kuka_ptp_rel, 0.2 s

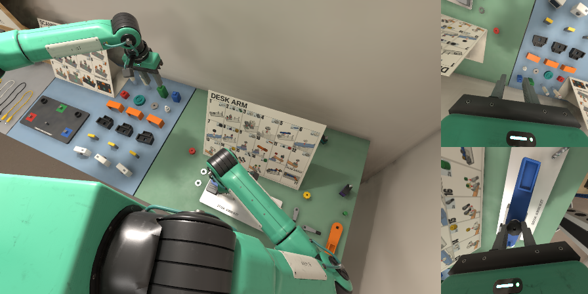R joints -4 38 -35 123 -152 95 131, 332 -231 113, 0 0 -100, -100 -8 0, 30. L joints 84 21 -97 86 -95 81 -125, 622 48 321, 0 0 -100, 19 98 0, 37. Torso joints 871. Base. Camera 89 -326 968, 41 15 -90, 11 -99 -11

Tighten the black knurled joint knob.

R: PTP_REL {A1 -4.06, A2 -5.26, A3 6.46, A4 0.00, A5 -3.32, A6 2.36, A7 16.79}
R: GRIP(0.2)
